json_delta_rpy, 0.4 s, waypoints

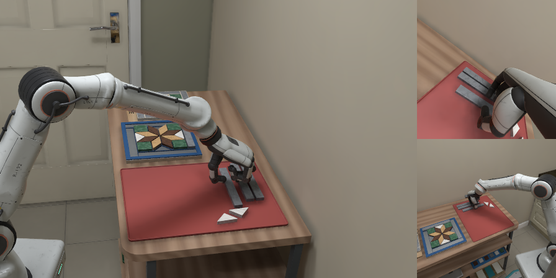R 654 369 22, 0 0 -100, 98 21 0, 12, tips 24 42 154, 25 90 156, 9 61 105, -14 57 94, -30 55 84. Base. Camera 520 -858 891, 4 86 -50, 100 -1 6

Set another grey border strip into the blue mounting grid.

{"arm": {"position": {"x": -0.4, "y": 0.2, "z": -13.5}, "thumb": {"thumb_x": 0.0, "thumb_y": 0.3, "thumb_z": -0.1}, "index": {"index_x": 0.0, "index_y": 0.7, "index_z": 0.1}, "middle": {"middle_x": 0.0, "middle_y": 0.1, "middle_z": 0.2}, "ring": {"ring_x": 0.0, "ring_y": 0.1, "ring_z": 0.1}, "little": {"little_x": 0.6, "little_y": -0.3, "little_z": -0.3}}}
